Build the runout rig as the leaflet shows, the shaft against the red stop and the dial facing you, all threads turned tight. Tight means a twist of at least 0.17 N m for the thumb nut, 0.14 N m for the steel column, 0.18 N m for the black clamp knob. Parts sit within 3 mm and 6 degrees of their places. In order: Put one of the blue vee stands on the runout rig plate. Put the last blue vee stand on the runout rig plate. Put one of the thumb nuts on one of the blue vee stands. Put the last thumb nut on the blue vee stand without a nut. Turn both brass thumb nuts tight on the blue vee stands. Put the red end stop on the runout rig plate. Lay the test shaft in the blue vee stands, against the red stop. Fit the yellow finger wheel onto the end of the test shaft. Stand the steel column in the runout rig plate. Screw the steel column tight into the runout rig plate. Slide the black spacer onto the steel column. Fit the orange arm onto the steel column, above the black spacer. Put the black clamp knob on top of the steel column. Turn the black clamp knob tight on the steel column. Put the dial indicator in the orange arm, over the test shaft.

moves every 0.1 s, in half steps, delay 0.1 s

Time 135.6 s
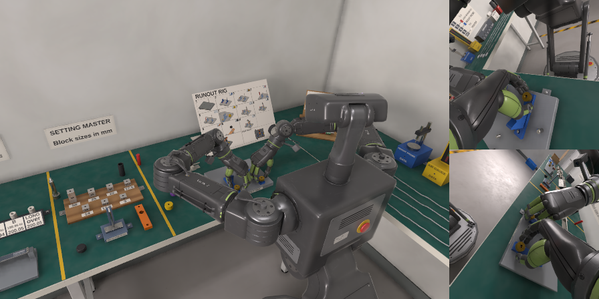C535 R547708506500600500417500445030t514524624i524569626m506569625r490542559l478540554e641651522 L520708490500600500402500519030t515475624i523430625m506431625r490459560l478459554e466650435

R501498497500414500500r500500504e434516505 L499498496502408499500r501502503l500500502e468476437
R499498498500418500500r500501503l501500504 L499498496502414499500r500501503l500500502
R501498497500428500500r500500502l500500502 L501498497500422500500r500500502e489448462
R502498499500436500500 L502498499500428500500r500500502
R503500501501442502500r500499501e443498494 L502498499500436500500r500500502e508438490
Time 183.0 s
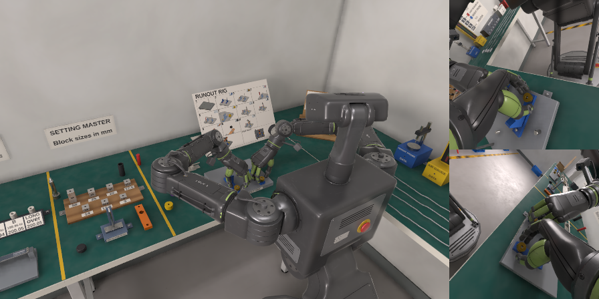C535 R548708506500600500419500442030t514524624i523569626m506569625r490540563l478540557e641656521 L520708490501600500401501516031t515477624i524431626m506431625r490459564l478461557e465649432

R502498499502420499500r500500502 L499500496501418502500r500501501l500500502
R499494498500410500500 L499496496500410500500
R501502497500418500500 L499502496499420498500l500500501
R500498500500452500500l501499501 L502498499502452499500
hold
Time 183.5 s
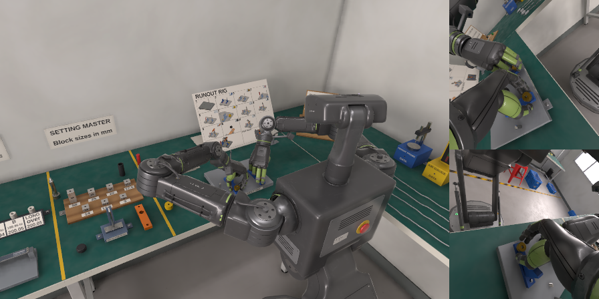C535 R548708505500600500476500403030t514524624i523569626m506569625r490540565l478540559e625659523 L520708490500600500414500449031t515476624i524431626m506431625r490460566l478461559e459641420

R502498499500498500500
hold
R502498499t501506501i500494500m500496501 Lt500495500i500507499m500504500
Rt501509501
Rt500504500i500494500m500495500 Lm500504500
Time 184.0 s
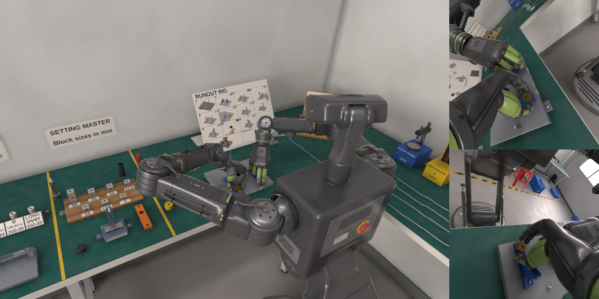C535 R548708505500600500478500402026t515526624i523567626m506567626r490540566l479539560e622659522 L520708490500600500415500447026t515474624i524434625m506432625r490460566l479461559e459640419

Rt500505500i500495500m500494500 Lt500496500i499504500m500504500
Rt501508497i500495498m500496498l500500499 Lt500496500i499499500m500504500
Rt502518494i499491497m500492496r500500497l500500498 Lt500499500m500504500
Rt502522492i498490496m500491495l501500497 Lt501490497i499506498m500503498r500500499l500500499
R502498499t502520493m500492496 Lt502480493i499512496m500507496r500500497l501500497
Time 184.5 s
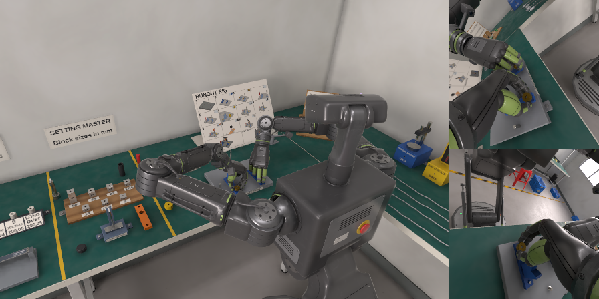C535 R548708505500600500478500402016t515531624i524563625m506563625r490540564l479539558e623659522 L520708490500600500415500447019t515471625i523435625m506438625r490460566l479461559e459640419

Rt503521492i498489496m500491496r500500497l501501497 Lt502477492i498513496m500509496
Rt503520493 Lt502477492i498513496m500509496r500500497
R502498499500504500500r500500497l500500498 L503496498500504500500r500500497l501500498
R502498496500518500500r500500497l500500498e516490502 L502496499500516500500l500500498
R502498496501530502500 L504496499500530500500t502479492r500500497l500500498
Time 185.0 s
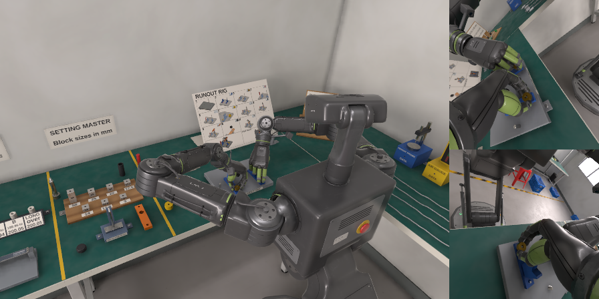C535 R548708505500600500475500403016t514532624i524562625m506563625r491540560l479539555e623659522 L520708490500600500414500449015t516468624i524437625m506439624r490460562l479461555e459641419

R502496496501536502500t505523492m499490496r499501497l500501498 L503496498500536500500t501480493m500508497r500500497l500500498
R502496496500536500500t505525490i498488496m499489495l500501498 L503496498500536500500t500478492l500499498
R501498497500536500500 L505496497500538500500t498476490i498515495m500508496r500499498l500499498e510512527
R501498497500538500500t506525490m500488495r500501499l500501499 L504496495500538500500t497475490r500499498
R501496497500538500500t507526490i497488496r500502499l500501499 L504496495500538500500t496476491m500507497l500499499
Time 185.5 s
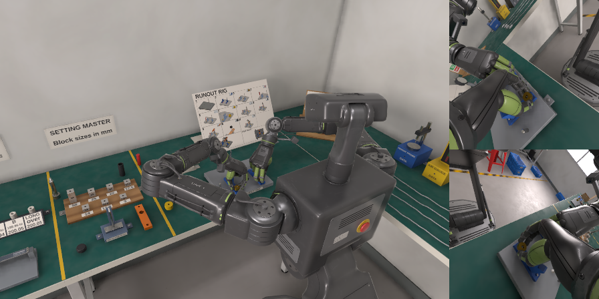C535 R548708505500600500445500417015t513533624i525561625m506563624r490541557l479540552e632657523 L520708491500600500402500480015t519468624i524436625m506440624r490460558l479460552e460645424

R501496497500536500500t508525490 L503496493500538500500t497478491i498515495m500506497r499499499l500499499
R501496497501536502500t509524491i497489496 L503496493499538498500t498479492m500504498
R499498498501536502500t511522491i498490496m499488495 L503496493499538498500t498481493i498513496m500503498r500499499l500499499
R499498498500536500500t512521492i498491497m499489495 L504496492500538500500t497483494i497512496m500502499r500498499e520502530
R499498498500538500500t513520493i498492497m499490496e518488498 L503496491500538500500t496484494i497511496m501501499e519496528
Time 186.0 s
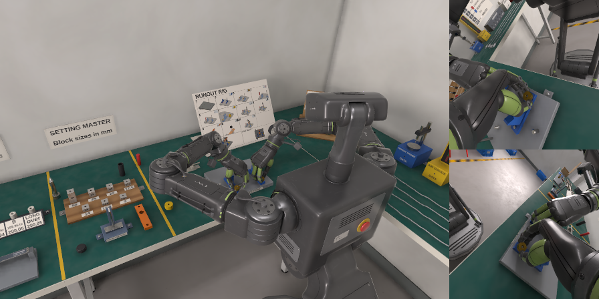C535 R548708505500600500420500440014t510533623i525561625m507563625r490542556l478541551e640656522 L520708491501600501401501514014t517468624i525436626m505442624r490458556l478458551e464649431

R501496494500538500500t513518494i497490497m499492497 L501494490498538501500t500486495i497513496m501499500
R500496493500534500500i497489496 L501496490498536501500m501498500
R502498492500520500500t514518494 L499498491498522501500t501485495m500501499
Ri497488496m500496498 L499496491t501482494i499514495m500502499
Lt501480493m500503499
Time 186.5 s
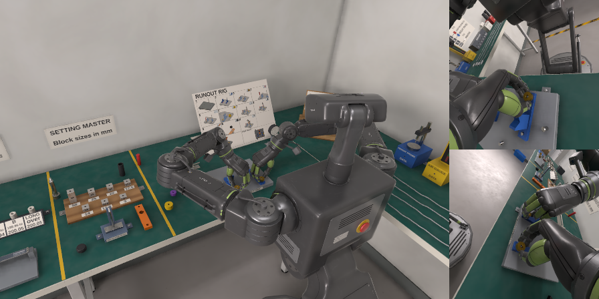C535 R548708506499600500407499463013t510533623i525563625m506560624r490542556l478541551e644653521 L521708491501600500408501540015t514468624i523436626m506441623r490457556l478458551e468649437

Lt501479493i498515495
Rt511513497i498492498m500497499 Lt501485495i498510497m500502499
Rt503504499i499498499m500499499 Lt500496499i499503499m500501500
Rt500499500i500501500m500501500 Lt500501500i500499500m500498500
Rt500497500i500503500m500503500 Lt500503500i500496500m500496500
Rt501494500i500505500m500505500 Lt500505500i500494500m500493500
Rt504493500i499506500m500507500r500498503l501498503 Lt500505500m500492501r500501502l500501501
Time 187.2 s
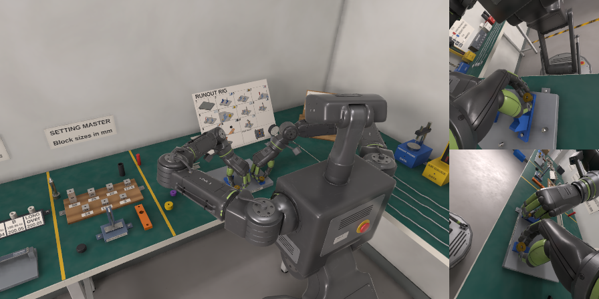C535 R548708505499600500407499464019t510530624i525565625m506563624r490542556l478541551e644653521 L521708490501600500408501540021t514472624i524434626m506438624r490457556l478458551e468649437

Rt504494501i499504500m501506501r500498506l501498505 Lt501504500r500502506l501502505
Rt503497501m501503501r500498505l500499504 Lt501502500i499500500r500502505l500502504
R500498500t502500501l500499502 L500500500i500501500r500503505l501502506
R500498500500494500500r500500502l500500502 L499500498500494500500r500502503
R501498497500482500500t501501500r500500502 L499500498501482502500r500501503l501501504
